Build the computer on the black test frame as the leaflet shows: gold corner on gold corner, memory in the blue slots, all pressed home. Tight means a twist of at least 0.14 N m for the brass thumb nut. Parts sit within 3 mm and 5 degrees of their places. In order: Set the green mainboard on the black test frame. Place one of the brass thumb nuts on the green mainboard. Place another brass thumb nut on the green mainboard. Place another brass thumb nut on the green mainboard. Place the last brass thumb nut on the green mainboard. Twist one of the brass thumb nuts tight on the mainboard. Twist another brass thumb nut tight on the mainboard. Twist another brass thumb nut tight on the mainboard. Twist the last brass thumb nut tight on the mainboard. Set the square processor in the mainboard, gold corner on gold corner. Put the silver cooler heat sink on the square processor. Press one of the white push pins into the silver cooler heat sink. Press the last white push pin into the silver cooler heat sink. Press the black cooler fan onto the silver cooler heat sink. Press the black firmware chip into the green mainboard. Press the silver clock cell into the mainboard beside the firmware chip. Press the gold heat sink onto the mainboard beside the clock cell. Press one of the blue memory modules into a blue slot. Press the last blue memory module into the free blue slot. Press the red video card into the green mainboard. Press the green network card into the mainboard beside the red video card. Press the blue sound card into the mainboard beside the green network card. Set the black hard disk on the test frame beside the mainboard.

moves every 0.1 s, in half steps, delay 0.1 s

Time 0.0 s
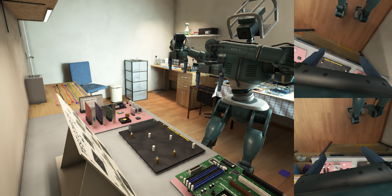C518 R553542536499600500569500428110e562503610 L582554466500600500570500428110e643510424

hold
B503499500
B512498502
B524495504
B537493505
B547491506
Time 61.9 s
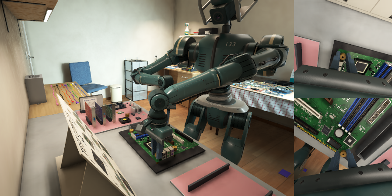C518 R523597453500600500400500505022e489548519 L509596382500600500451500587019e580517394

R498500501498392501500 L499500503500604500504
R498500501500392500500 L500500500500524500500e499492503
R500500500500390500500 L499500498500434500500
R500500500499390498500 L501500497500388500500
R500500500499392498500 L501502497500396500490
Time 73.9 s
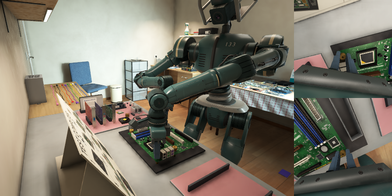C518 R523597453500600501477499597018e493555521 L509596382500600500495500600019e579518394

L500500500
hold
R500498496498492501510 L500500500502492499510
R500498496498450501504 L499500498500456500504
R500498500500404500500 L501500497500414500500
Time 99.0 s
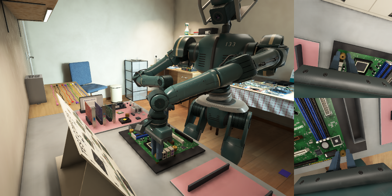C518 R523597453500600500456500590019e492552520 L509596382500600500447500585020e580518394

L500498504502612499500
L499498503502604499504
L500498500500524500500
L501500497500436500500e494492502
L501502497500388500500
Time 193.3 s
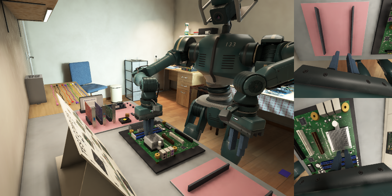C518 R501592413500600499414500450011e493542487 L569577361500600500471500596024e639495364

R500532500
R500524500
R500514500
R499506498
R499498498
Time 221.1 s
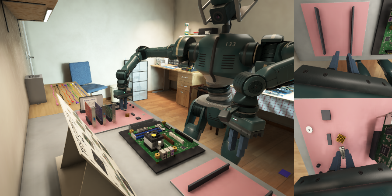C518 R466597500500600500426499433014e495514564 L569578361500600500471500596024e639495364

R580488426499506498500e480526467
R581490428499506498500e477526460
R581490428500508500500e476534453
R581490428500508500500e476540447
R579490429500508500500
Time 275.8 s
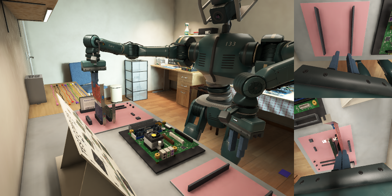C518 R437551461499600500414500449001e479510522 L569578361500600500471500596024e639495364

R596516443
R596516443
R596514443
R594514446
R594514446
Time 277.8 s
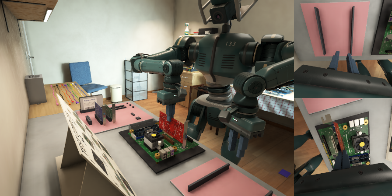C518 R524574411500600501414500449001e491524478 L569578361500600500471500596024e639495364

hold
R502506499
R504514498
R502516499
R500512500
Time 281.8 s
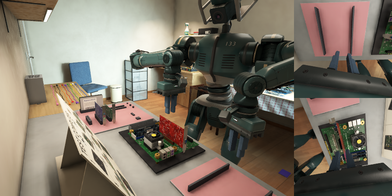C518 R523563413500600500414500449017e490519478 L569578361500600500471500596024e639495364

R430516581
R428522584
R428522584500498500500
R428522582
R430522581
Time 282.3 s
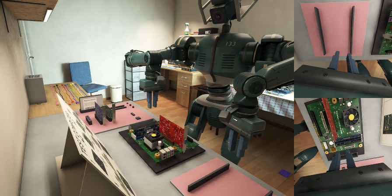C518 R504567434500600499414499448017e481520502 L569578361500600500471500596024e639495364

R430522581
R430520581
R430520581
R430520581
R428522582
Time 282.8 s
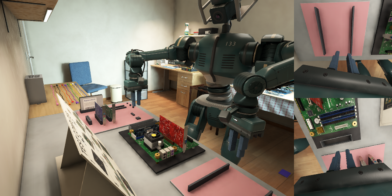C518 R485573455500600499414499448017e480520528 L569578361500600500471500596024e639495364

R429522579
R430522581
R430520581
R434518575
R446516559
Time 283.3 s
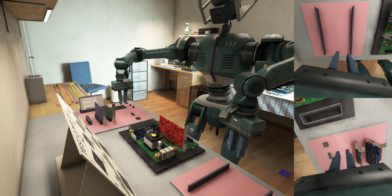C518 R465579477500600500414499448017e485517547 L569578361500600500471500596024e639495364

R463510541
R482506520500500500500
R496502506
R500500500
hold
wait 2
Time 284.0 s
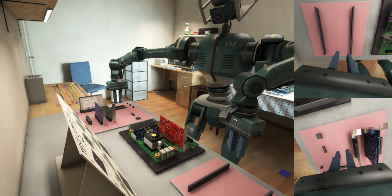C518 R458581484500600500415500448017e488516553 L569578361500600500471500596024e639495364

R485500500
R466500501
R449500502
R441502503
R441506503500502500500
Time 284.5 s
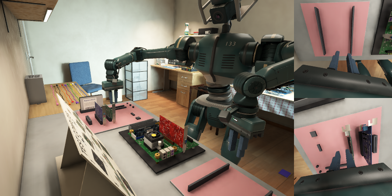C518 R450581485500600500414500448017e487517551 L569578361500600500471500596024e639495364

R451514501
R470528501e492504482
R490538502
R500534500
R502524499
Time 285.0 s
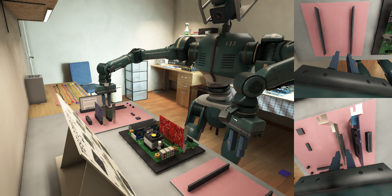C518 R442587485500600500414500449017e485519545 L569578361500600500471500596024e639495364

R500512500
hold
hold
R500498500500500500482
hold
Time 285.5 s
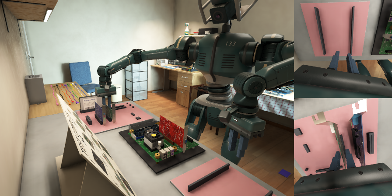C518 R442589485500600500414500449017e485520545 L569578361500600500471500596024e639495364

hold
R500500500
hold
hold
R497480499
R497456499
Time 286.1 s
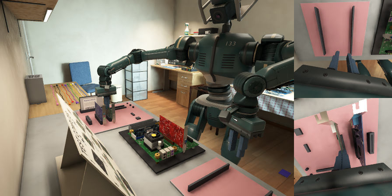C518 R442589485500600500414500449000e484520545 L569578361500600500471500596024e639495364

R497424499
R504404498
R515398489
R529408477
R554438458
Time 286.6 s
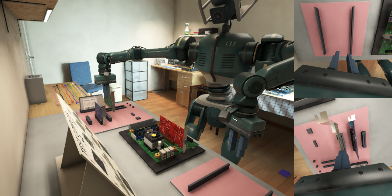C518 R443569484500600499414500449000e485515547 L569578361500600500471500596024e639495364

R575468441
R585484434
R587490432e487500464
R587492434e487496462
R585492434
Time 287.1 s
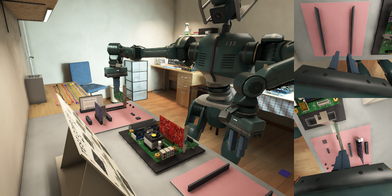C518 R462559469500600500414500449000e483514541 L569578361500600500471500596024e639495364

R585492434
R587490432
R587492434
R585492434
R585490433
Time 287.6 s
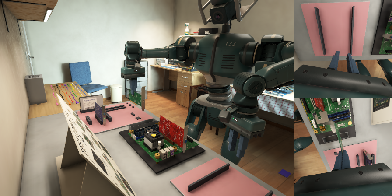C518 R486557452500600500414500449000e479515526 L569578361500600500471500596024e639495364

R585490433
R585492434
R585492434
R585492433
R585492433e523488408
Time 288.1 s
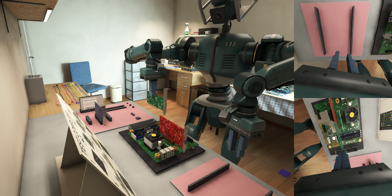C518 R509555434500600500414500449000e481515502 L569578361500600500471500596024e639495364

R585494433
R582504436
R564538452
R542574470
R520596485
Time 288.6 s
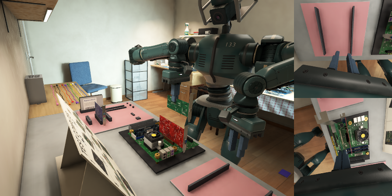C518 R531557418500600500414500449000e489515479 L569578361500600500471500596024e639496364

R507600495
R502580499
R500554500
R498526501
hold
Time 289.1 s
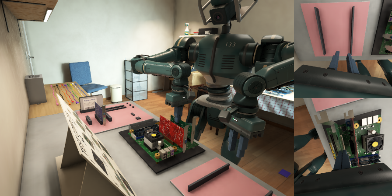C518 R533579416500600500414500449000e491526478 L569578361500600500471500596024e639496364

R500500500
hold
hold
R500510500498500501500
R502518499497500499500
R502520499
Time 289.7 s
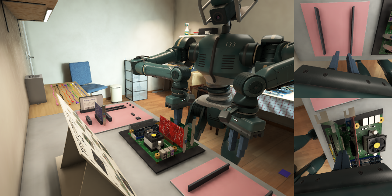C518 R533582416500600499414500449000e491527478 L569578361500600500471500596024e639496364

R500518500
R500516500
R500512500
hold
hold
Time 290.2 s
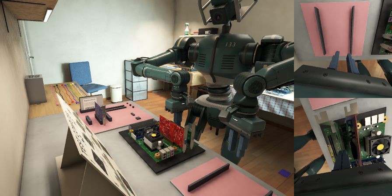C518 R533585416500600499414500449000e492529479 L569578361500600500471500596024e639496364

R500516500
R502524499
R502532499
R500540500
hold
hold
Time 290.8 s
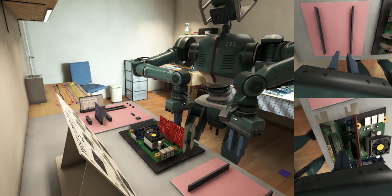C518 R533585416500600499414499449000e492529479 L569578361500600500471500596024e639496364

R500528500
R500518500
R502506499
R502498499
R502496499
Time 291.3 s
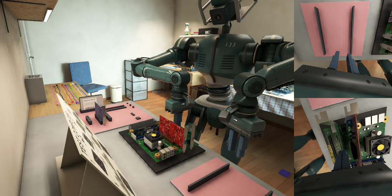C518 R533585416500600499414500449000e492529479 L569578361500600500471500596024e639496364

hold
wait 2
R502498499498500501511
R502500499
hold
hold
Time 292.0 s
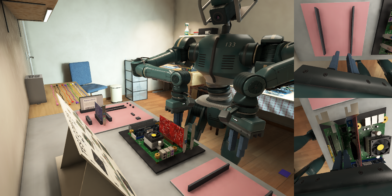C518 R533585416500600498414499449009e492529479 L569578361500600500471500596024e639496364

R498502501
hold
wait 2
R500480500
R500456500
R498426501
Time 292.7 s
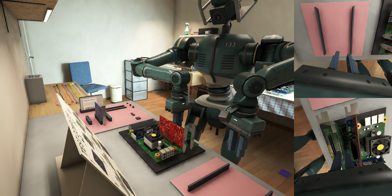C518 R533584416500600498414499449011e492528479 L569578361500600500471500596024e639496364

R492414506502500499506
R462440529
R431480552
R415504566
R413510566
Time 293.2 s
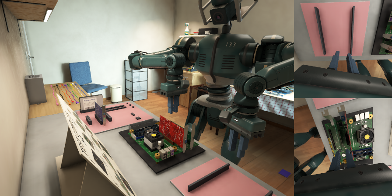C518 R526568421501600499414500449017e486521486 L569578361500600500471500596024e639496364

R415510566
R415510566
R413510566
R413510566
R415510566
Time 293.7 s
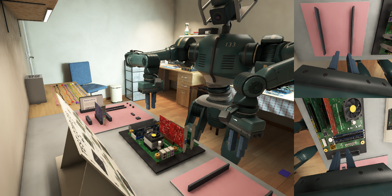C518 R502571439501600498414500449017e480520511 L569578361500600500471500596024e639496364

R414508564
R412508564
R413510566e510486561
R415510566
R414510564
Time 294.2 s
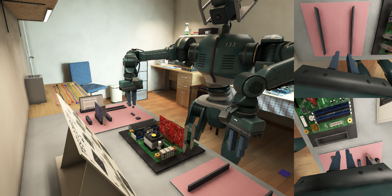C518 R481573455501600499414500449017e481518532 L569578361500600500471500596024e639495364

R412510564503500501500
R412508564
R414508564
R419508561
R436506548
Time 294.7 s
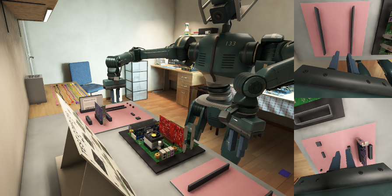C518 R457575472500600500414500449017e483517542 L569578361500600500471500596024e639495364

R457504533
R478502515
hold
hold
hold
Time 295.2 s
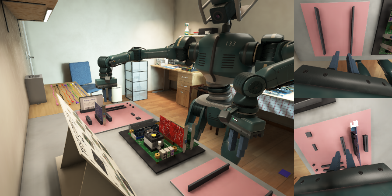C518 R445577481500600500414500449017e484516544 L569578361500600500471500596024e639495364

hold
R481500495
R458500492
R438500487
R433504484
